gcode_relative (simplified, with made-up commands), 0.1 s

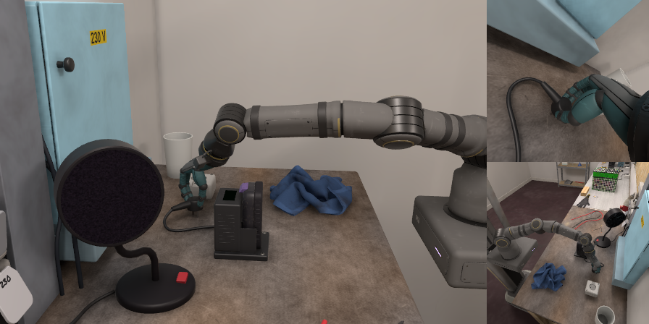R 688 47 40, -1 0 -100, 77 -64 -1, 25, tips 12 21 104, 17 58 105, 4 59 105. Camera 506 999 447, 7 -95 -31, -100 -8 1

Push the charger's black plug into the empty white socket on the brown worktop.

G91 G1 X0.0 Y0.0 Z0.0 A0.0 B0.0 C0.0 S10.7
